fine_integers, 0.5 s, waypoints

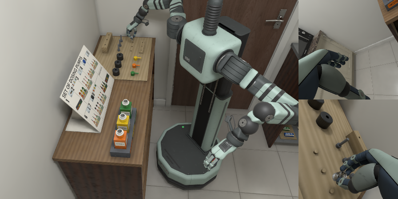R 81 -697 81, 0 -1 -100, 97 -24 0, 13, tips 13 25 104, 21 50 105, 5 51 105, -8 35 51. L 339 417 194, 1 0 -100, -100 6 -1, 81, tips 13 10 103, 18 -89 104, 3 -89 105, -11 -90 102. Base. Camera 831 685 1067, -38 -57 -73, -84 55 0
8110,-69662,8091,24703,19353,-78,1283,1258,2498,10419,2057,4965,10545,544,5115,10515,-831,3491,5065,33950,41704,19354,-21491,22791,-77,8060,1262,1030,10332,1775,-8900,10427,334,-8949,10526,-1055,-9013,10209,0,0,0

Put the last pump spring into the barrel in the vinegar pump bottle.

19575,-54927,12240,19574,24580,4,0,1266,2917,10319,2001,4777,10449,534,4916,10437,-831,3485,5029,33983,41775,19312,-21496,22801,-74,8060,1259,1027,10332,1776,-8898,10428,334,-8947,10526,-1057,-9014,10208,9,4,2
